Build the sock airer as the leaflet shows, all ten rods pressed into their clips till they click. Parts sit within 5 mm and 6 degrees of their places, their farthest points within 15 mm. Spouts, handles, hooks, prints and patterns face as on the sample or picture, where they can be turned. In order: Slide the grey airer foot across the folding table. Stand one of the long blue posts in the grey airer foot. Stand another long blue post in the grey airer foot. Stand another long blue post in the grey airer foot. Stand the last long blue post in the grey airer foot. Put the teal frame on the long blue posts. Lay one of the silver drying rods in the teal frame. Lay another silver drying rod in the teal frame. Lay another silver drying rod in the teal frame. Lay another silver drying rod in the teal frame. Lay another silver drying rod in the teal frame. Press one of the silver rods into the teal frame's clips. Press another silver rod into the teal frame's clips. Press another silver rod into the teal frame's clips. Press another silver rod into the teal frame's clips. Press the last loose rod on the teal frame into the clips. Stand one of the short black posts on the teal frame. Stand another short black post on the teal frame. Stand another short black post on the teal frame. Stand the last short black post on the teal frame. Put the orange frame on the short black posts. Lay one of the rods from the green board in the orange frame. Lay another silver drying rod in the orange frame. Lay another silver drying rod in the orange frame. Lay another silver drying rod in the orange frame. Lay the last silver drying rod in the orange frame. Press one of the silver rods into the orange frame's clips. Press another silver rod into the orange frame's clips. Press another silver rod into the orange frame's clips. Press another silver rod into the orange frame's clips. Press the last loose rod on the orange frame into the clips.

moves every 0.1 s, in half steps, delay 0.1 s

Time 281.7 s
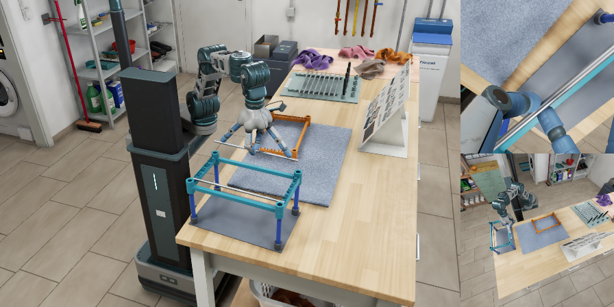C533 R515682525500600500457500410003t500492656i617500644m500514656r384500645e479626585

B460500504
B474500503
B489500502
Rt500510494m500476484r507500505
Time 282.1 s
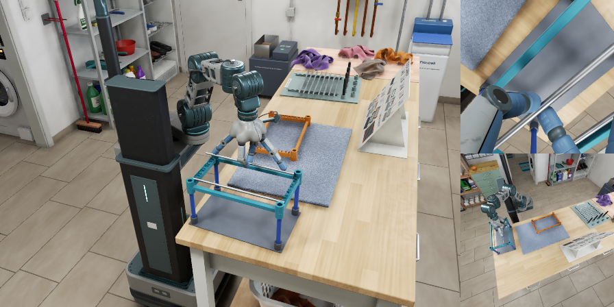C533 R510682511500600501458500409003t500492656i617500644m500514656r384500645e475626574

hold
hold
hold
R494500483 B500500500
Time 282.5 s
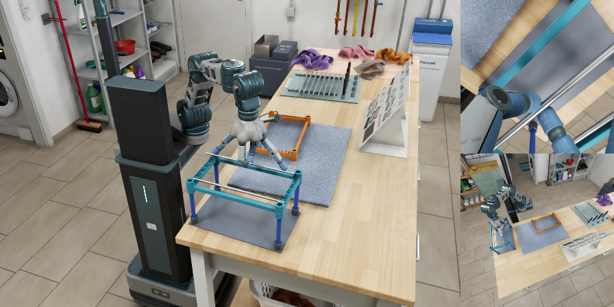C533 R511682512500600500459500409002t500492656i617500644m500514656r384500645e475626574

R486500460
R475504435
R474506425
R477512439
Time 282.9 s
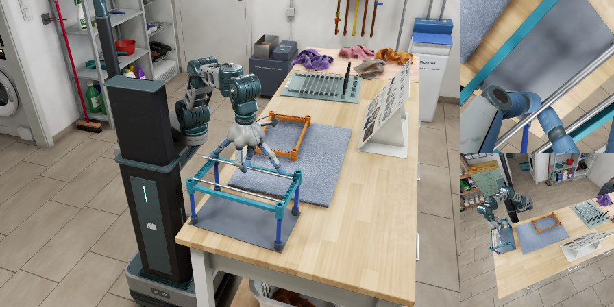C533 R507682503500600501458500409002t500492656i617500644m500514656r384500645e475633563

R484518459
R492514482
hold
hold
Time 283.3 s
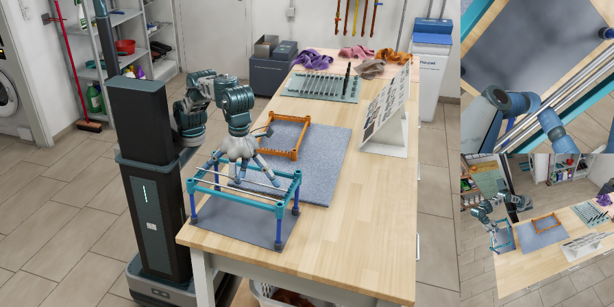C533 R504685495500600501459500409002t500492656i617500644m500514656r384500645e475636559

hold
R503508502
R506518506
R504518505
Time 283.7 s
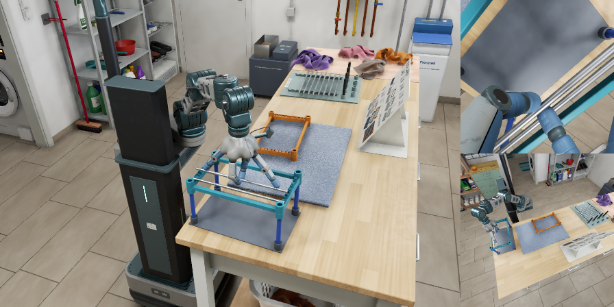C533 R504686495500600500459500409002t500492656i617500644m500514656r384500645e475635560

R501512503
R497506501
hold
hold
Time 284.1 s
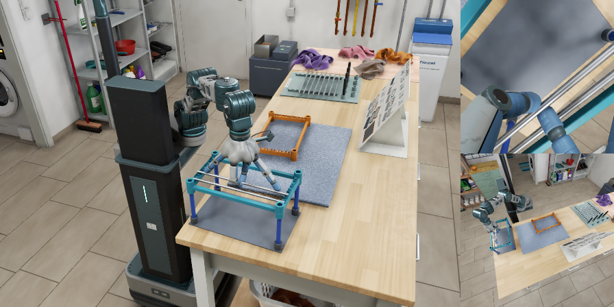C533 R504688496500600500459500409002t500492656i617500644m500514656r384500645e475635560

R500500500
hold
R500502500t500505497i497500503m500487492r503500503
R500504500t500499500i501500500m500499500r499500500
R498506499t500498500i499500500m500502500
Rt500496500i501500499m500504500
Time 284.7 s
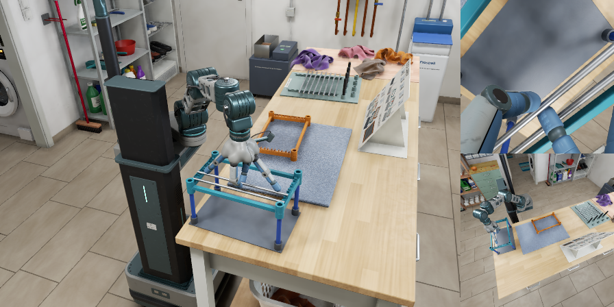C533 R504689496500600500459500409005t500491657i617500644m500515657r383500645e475635560

R500496500t500491500m500505500r499500499
R500488500t500491500i504500497m500505500r496500496
R500480500t500494501i505500496m500501501r495500495
R500472500i504500496r495500495
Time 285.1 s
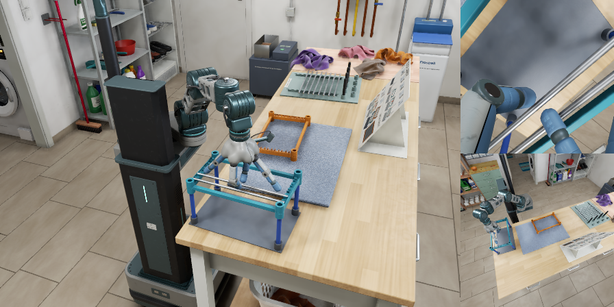C533 R504688496500600500459500409019t500482657i620500642m500520657r381500643e475635560

R500474500r496500497
R500486500i502500498
hold
hold
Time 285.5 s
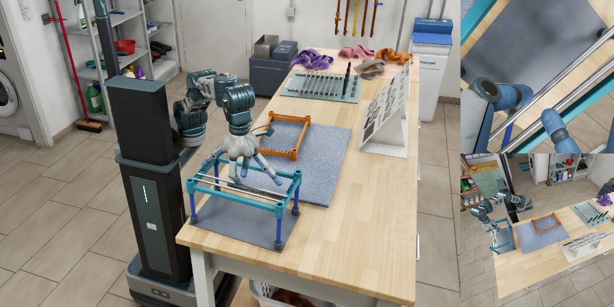C533 R504684496500600500459500409019t500481658i623500639m500519658r376500639e475636559

R492482514500494500500t500501500m500499500
R486466529500490500500t500505498i499500501m500493497
R483456550498486499500t500501500i500500499m500499500
R486462566500484500500t500506497i499500501m500491496r501500501
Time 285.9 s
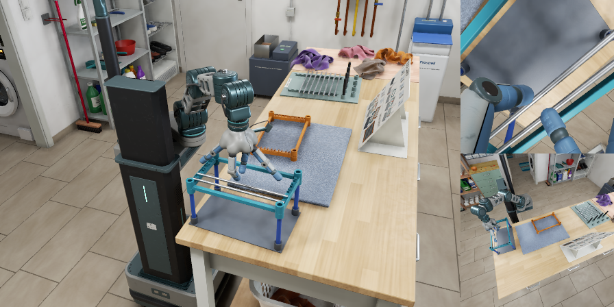C533 R503679500500600500463500407013t500484657i623500639m500516656r376500639e473631565

R493478588500482500500t500499501i501500499m500502501r500500499e476446583
R503496603502480501500t500504498i498500501m500494497r501500501
R509510613502478501500t500498502i501500499m500504502r499500499
R514518614502478501500i501500499
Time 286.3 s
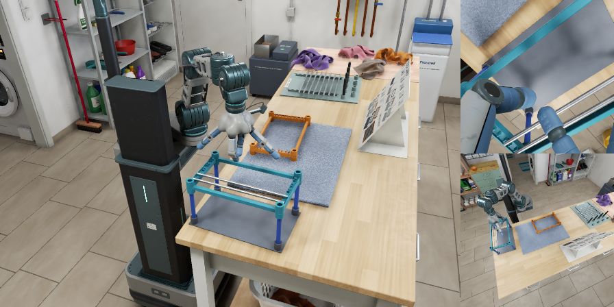C533 R503676519500600500476500403008t500486656i623500639m500513655r377500639e469620585

R515520612502476501500
R513520611502478501500t500499500
R512520613502478501500
R514520614500478500500e469494574
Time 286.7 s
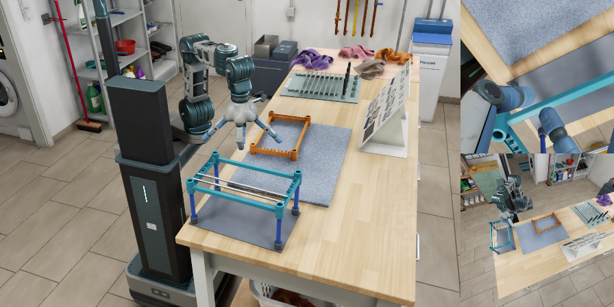C533 R506680542500600500493500400014t500484658i624500638m500516657r376500638e465617604

R515520612500478500500
R513520611502478501500
R515520612502476501500
R515520612502476501500
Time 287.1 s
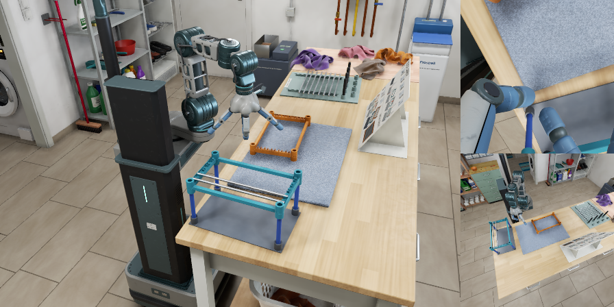C533 R510685566500600499509499400014t500483657i624500638m500517657r376500638e458617619

R513518611502478501500
R514518609502478501500e468512539
R516520610503478499500e469512531
R516520610503478499500
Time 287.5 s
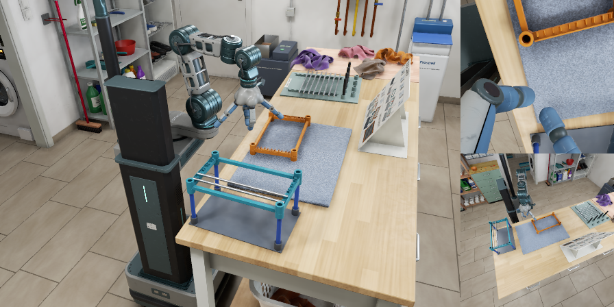C533 R514689589500600499526499403014t500483657i624500638m500517657r376500638e452620628

R517520611502478501500
R519520612502476501500
R523520610502476501500
R524520608501478498500
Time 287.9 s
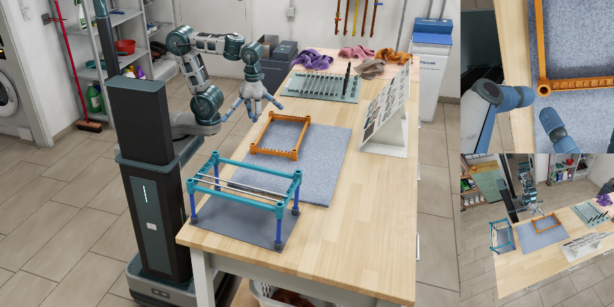C533 R518693612500600500542500409014t500483657i624500638m500517657r376500638e450621633

R525520609501478498500
R528520608503478499500
R531520607502476501500e538488510
R534520607500476500500
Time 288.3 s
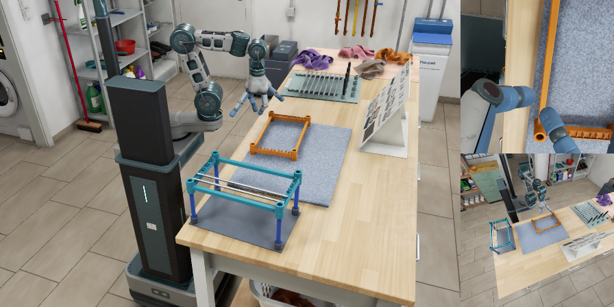C533 R524697635500600500556500417014t500483657i624500638m500517657r376500638e455619636

R535520608501478498500
R535520608503478499500
R536520606503476499500
R536520606501476498500
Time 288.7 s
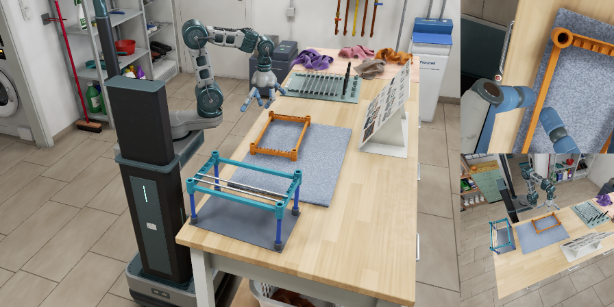C533 R532702658499600499569500427014t500483657i624500638m500517657r376500638e467617643

R536520606501478498500
R536520606501478498500
R538520607503478499500
R536520606503478499500
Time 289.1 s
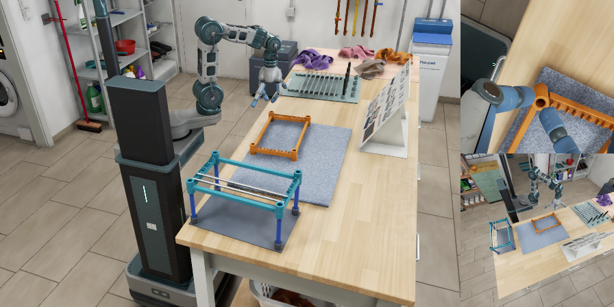C533 R540706680499600499580500440014t500483657i624500638m500517657r376500638e480618654

R536520606501478498500
R536520606501476498500
R536520606501476498500
R537520604501478498500
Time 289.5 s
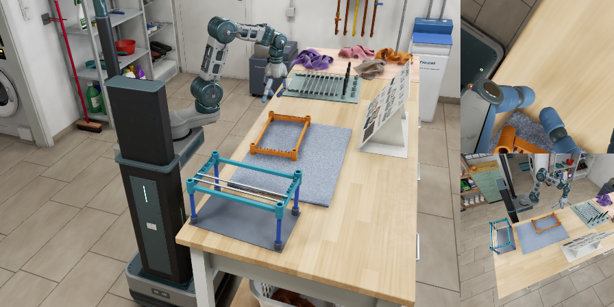C533 R548710702499600499589500454014t500483657i624500638m500517657r376500638e492623669

R538520602501478498500
R534518598503478499500
R529514579503482499500
R523510557501488498500
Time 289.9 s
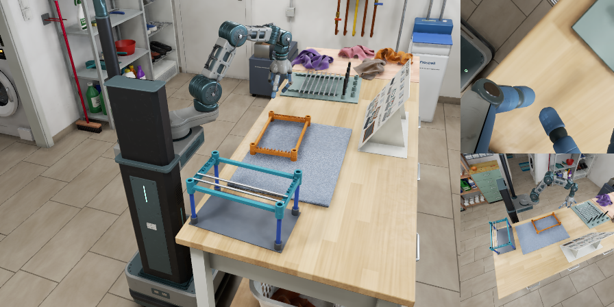C533 R556714723499600499595501469014t500483657i624500638m500517657r376500638e501634683

R514506529
R506502510501498498500
hold
hold
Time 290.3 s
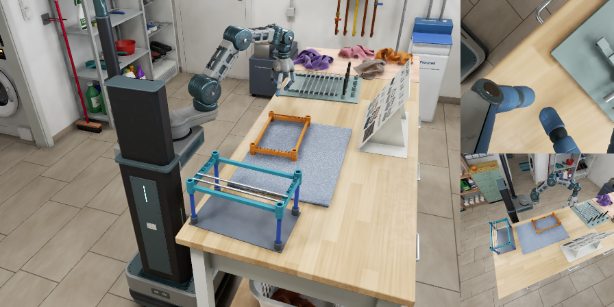C533 R558716729500600499596500473014t500483657i624500638m500517657r376500638e503636686

hold
B503500500
B514500499
B528500498
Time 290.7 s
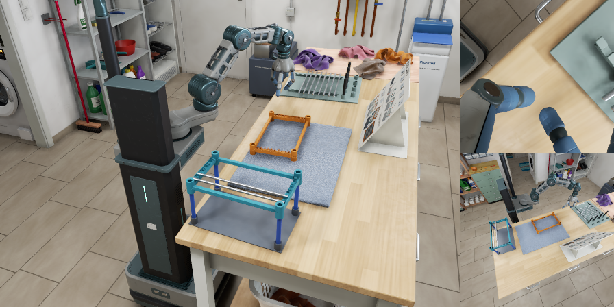C533 R559715729500600500596500472014t500483657i624500638m500517657r376500638e503636687

B541500497
B551500496
R500500500 B557500495
B559500495
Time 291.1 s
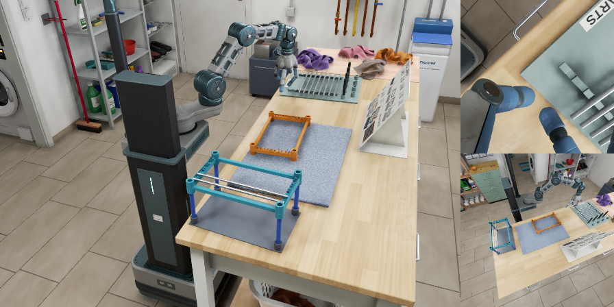C533 R566715746500600500596500472014t500483657i624500638m500517657r376500638e511636706

B557500495
B550500495
B540500496
B527500498
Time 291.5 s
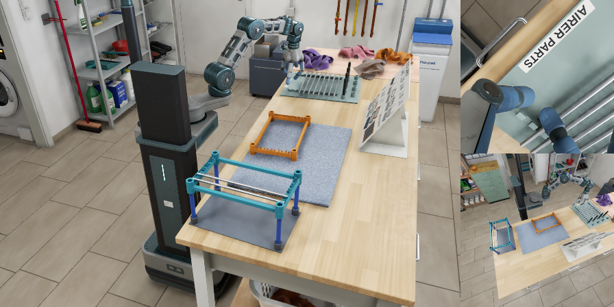C533 R576716767500600499596500470014t500483657i624500638m500517657r376500638e520636726

B513500499
hold
hold
hold
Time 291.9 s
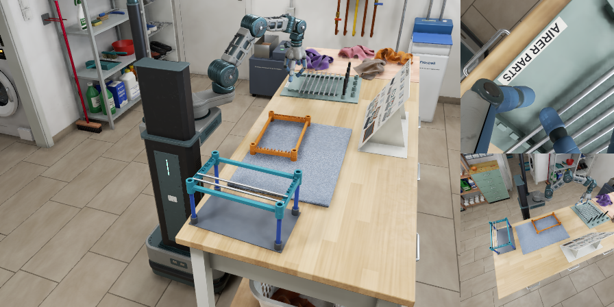C533 R579715770500600500595500470014t500483657i624500638m500517657r376500638e522636729

hold
R524506507 B500500500
R548512513
R559522518
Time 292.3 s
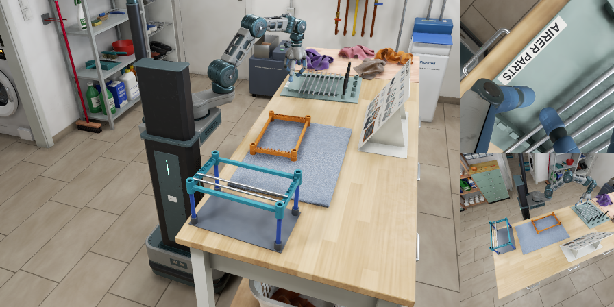C533 R582716771500600500595500470014t500483657i624500638m500517657r376500638e526641730

R551522515
R532522509
R516526504
R506526501
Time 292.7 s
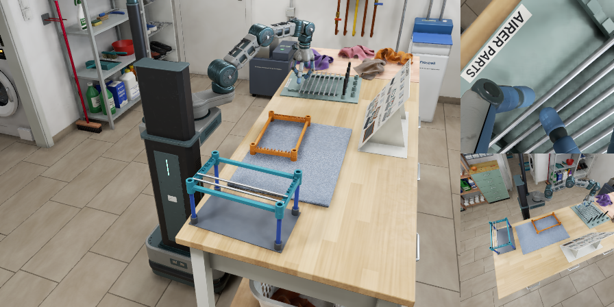C533 R591721773500600499595500470014t500483657i624500638m500517657r376500638e532651733

R502524501
R500520500
R497518501
R497510501
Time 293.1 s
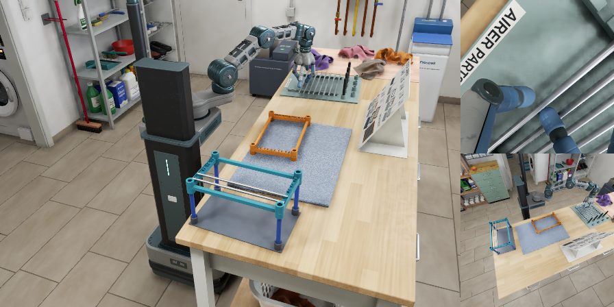C533 R591726774500600500595500470014t500483657i624500638m500516657r376500638e532651734

hold
R500502500
Rm500502501
hold
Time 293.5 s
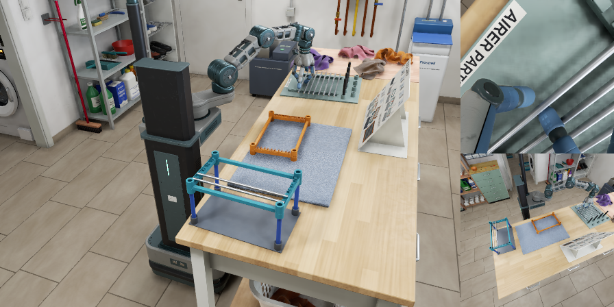C533 R591727774500600500595500470013t500483657i624500638m500515657r376500638e532651734

hold
Rt500505500
hold
Rt500505500
Rt500505500
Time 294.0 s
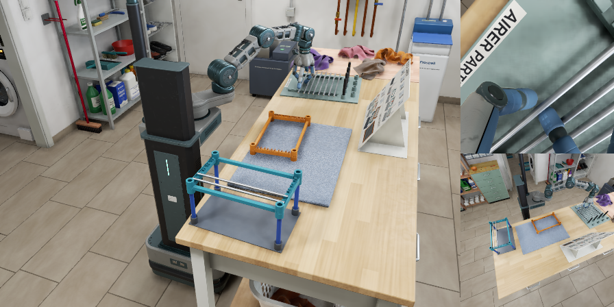C533 R591727774500600500595500470009t500488657i624500638m500515657r376500638e532651734

Rt500505500
Rt500505500
Rt500504497i498500502m500493497r501500501
Rt500509493i494500505m500483491r504500504
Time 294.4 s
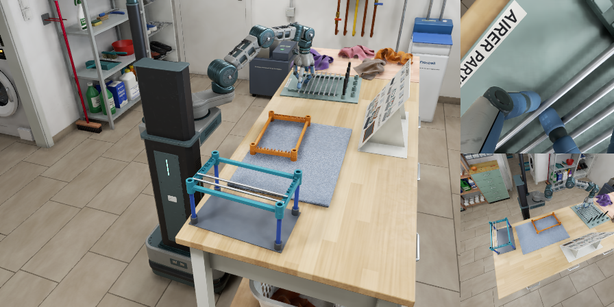C533 R591727774500600500595500470005t500492658i624500638m500516657r376500638e532651734

Rt500513490i493500506m500476486r507500506
Ri493500505m500479487r507500506
Rt500513492i493500505r507500505
Ri493500505r507500505
Ri493500505m500479487r507500505
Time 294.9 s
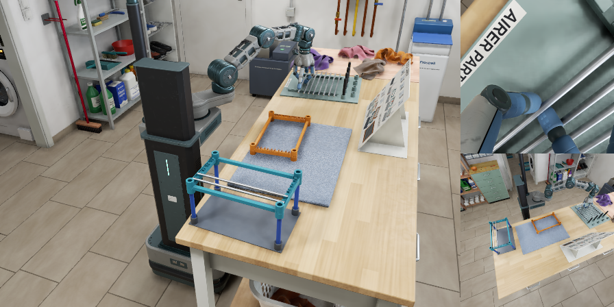C533 R591727774500600500595500470002t500493656i618500643m500513656r382500643e532651734

hold
R500490500i493500505r507500505
R500474500
R497460494500504500500
R496456484500506500500
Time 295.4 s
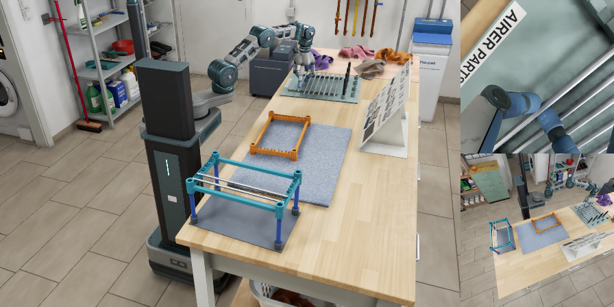C533 R591722773500600500595500469002t500493656i617500643m500513656r383500644e531650733

R488458461500512500500
R482464430500516500500
R476470406500520500500
R473476395500524500500
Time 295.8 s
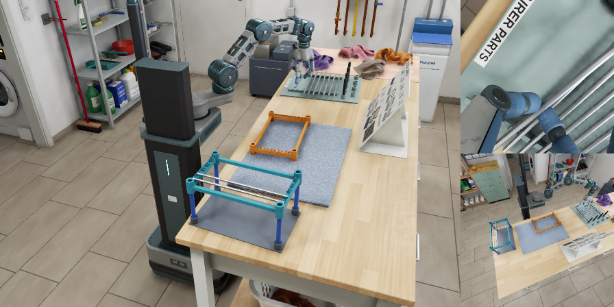C533 R587715760501600500591499459002t500493656i617500643m500513656r383500644e525637724

R471480394499524502500
R469480393499524502500
R470480391499524502500e462456430
R471480389499524502500
